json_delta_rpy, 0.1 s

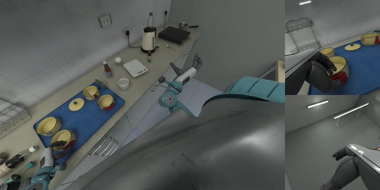R 310 -436 1202, 81 -58 6, -55 -74 39, 96, tips 15 -12 123, 21 106 124, 4 106 125. L 376 278 903, 38 -35 -85, -89 -38 -25, 26, tips 15 -26 124, 21 -67 125, 4 -68 126. Base. Head -34 56. Camera 88 -40 1497, 47 -31 -83, -56 -83 0

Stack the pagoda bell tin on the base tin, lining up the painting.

{"left": {"position": {"x": -0.4, "y": 0.4, "z": -2.5}, "grip": 0.20, "thumb": {"thumb_x": 0.0, "thumb_y": -2.0, "thumb_z": 0.0}, "index": {"index_x": 0.0, "index_y": 2.0, "index_z": 0.0}, "middle": {"middle_x": 0.0, "middle_y": 3.0, "middle_z": 0.0}}}
